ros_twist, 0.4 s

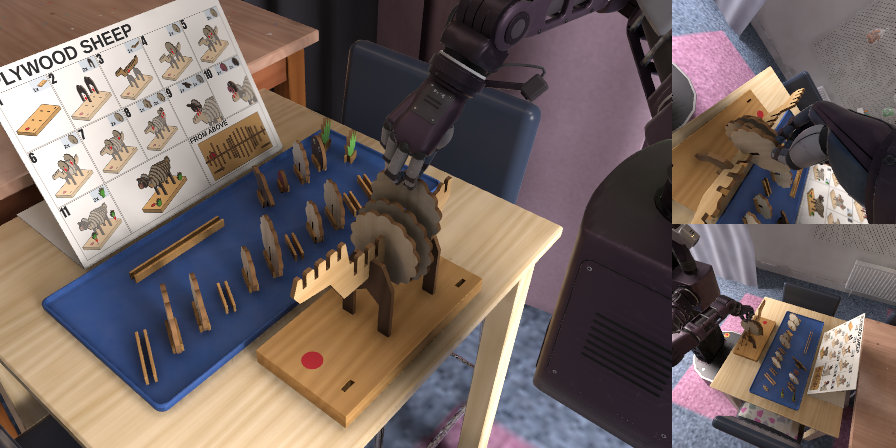R 356 -61 228, 25 -6 -97, -3 100 -7, 2, tips 13 32 104, 18 47 104, 3 47 102, -8 34 55, -18 33 50. Base. Camera -8 492 712, 50 -57 -65, -75 -66 0

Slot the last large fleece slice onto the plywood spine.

twist: {linear: {x: 0.000, y: -0.001, z: -0.070}, angular: {x: 0.26, y: 0.01, z: 0.00}}
gripper: {position: 0.000}
thumb: {thumb_x: 0.000, thumb_y: 0.000, thumb_z: 0.000}
index: {index_x: 0.000, index_y: 0.000, index_z: 0.000}
middle: {middle_x: 0.000, middle_y: 0.000, middle_z: 0.000}
ring: {ring_x: 0.000, ring_y: 0.000, ring_z: 0.000}
little: {little_x: 0.000, little_y: 0.000, little_z: 0.000}
cmd_vel: {linear: {x: 0.000, y: 0.000}, angular: {z: 0.000}}
